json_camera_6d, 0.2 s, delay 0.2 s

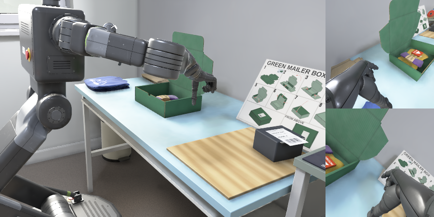R 167 -50 1210, 14 86 49, 72 -43 55, 72, tips 15 -12 123, 15 106 124, 6 44 75, -10 40 66, -22 39 60. L -181 -252 1649, 7 99 -9, -97 5 -24, 72, tips 15 12 123, 16 -106 124, 6 -44 74, -10 -40 66, -22 -39 60. Base. Camera 1253, 4 -94 -34
{"right": {"position": [0.167, -0.050, 1.210], "rotation": [-0.680, -0.275, 0.680, 0.719, -0.430, 0.546], "gripper": 0.072, "thumb": [0.015, -0.012, 0.123], "index": [0.015, 0.106, 0.124], "middle": [0.006, 0.044, 0.075], "ring": [-0.010, 0.040, 0.066], "little": [-0.022, 0.039, 0.060]}, "left": {"position": [-0.181, -0.252, 1.649], "rotation": [0.238, -0.106, -0.966, -0.969, 0.050, -0.244], "gripper": 0.072, "thumb": [0.015, 0.012, 0.123], "index": [0.016, -0.106, 0.124], "middle": [0.006, -0.044, 0.074], "ring": [-0.010, -0.040, 0.066], "little": [-0.022, -0.039, 0.060]}, "base": [0.000, 0.000, 0.000]}

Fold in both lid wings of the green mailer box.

{"right": {"position": [0.184, -0.077, 1.214], "rotation": [-0.605, -0.492, 0.626, 0.796, -0.369, 0.479], "gripper": 0.044, "thumb": [0.015, 0.007, 0.124], "index": [0.015, 0.086, 0.125], "middle": [0.006, 0.043, 0.075], "ring": [-0.010, 0.040, 0.066], "little": [-0.021, 0.039, 0.060]}, "left": {"position": [-0.140, -0.278, 1.649], "rotation": [0.359, -0.261, -0.896, -0.905, 0.138, -0.403], "gripper": 0.053, "thumb": [0.015, -0.002, 0.124], "index": [0.015, -0.091, 0.125], "middle": [0.006, -0.044, 0.074], "ring": [-0.010, -0.040, 0.066], "little": [-0.022, -0.039, 0.060]}, "base": [0.000, 0.000, 0.000]}
